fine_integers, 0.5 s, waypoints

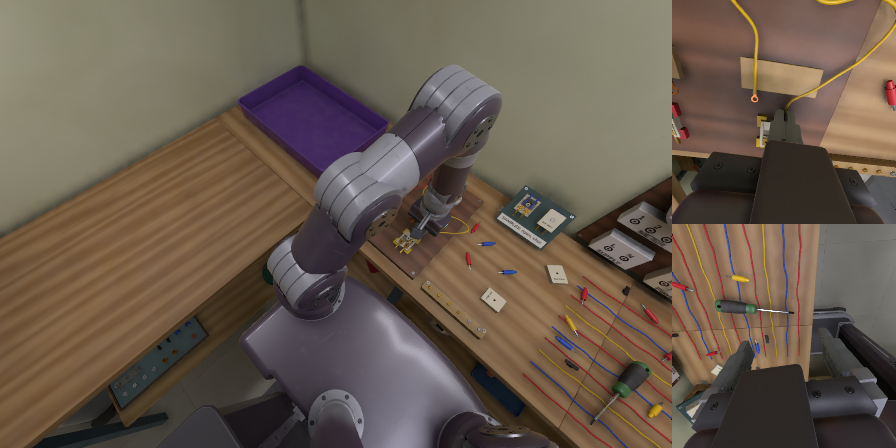R 347 -429 172, 1 0 -100, -99 -13 -1, 94. L 413 135 25, -1 0 -100, -4 -100 0, 3. Base. Camera -12 45 739, 34 34 -88, 71 -70 0
34741,-42883,17186,-23562,20704,-152,9400,41342,13471,2476,-31392,668,101,327,0,0,0

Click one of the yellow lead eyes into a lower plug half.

34746,-42873,17187,-23561,20704,-149,9400,41358,13472,2422,-31393,669,92,1827,-1,13,2
